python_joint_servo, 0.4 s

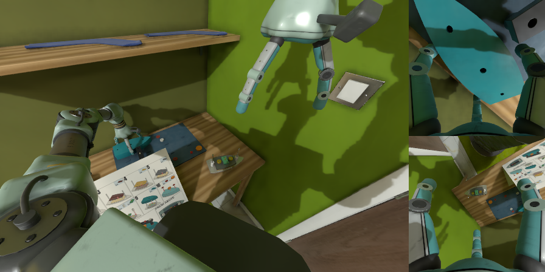R joints 160 -2 -133 83 -44 98 108, 383 24 537, 0 0 -100, 0 100 0, 142, tips 0 -82 147, 71 41 147, -71 41 147. L joints 75 63 -115 35 140 -74 41, 424 693 37, 0 0 -100, -59 -80 0, 140, tips 0 78 146, 67 -39 147, -67 -39 146. Torso joints 381. Base. Camera 99 38 665, 65 30 -70, 42 -91 0
right.servo_j([2.788, -0.035, -2.317, 1.445, -0.760, 1.714, 1.881])
right.gripper.move(0.142)
right.move_thumb(0.000, -0.082, 0.147)
right.move_index(0.071, 0.041, 0.147)
right.move_middle(-0.071, 0.041, 0.147)
left.servo_j([1.309, 1.097, -2.006, 0.615, 2.440, -1.292, 0.716])
left.gripper.move(0.140)
left.move_thumb(0.000, 0.078, 0.146)
left.move_index(0.067, -0.039, 0.147)
left.move_middle(-0.067, -0.039, 0.146)
torso.move(0.381)
base.move(0.000, 0.000, 0.000)

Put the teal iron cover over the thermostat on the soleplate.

left.servo_j([1.315, 1.100, -2.007, 0.622, 2.436, -1.294, 0.721])
left.move_thumb(0.000, 0.078, 0.147)
left.move_middle(-0.068, -0.039, 0.147)
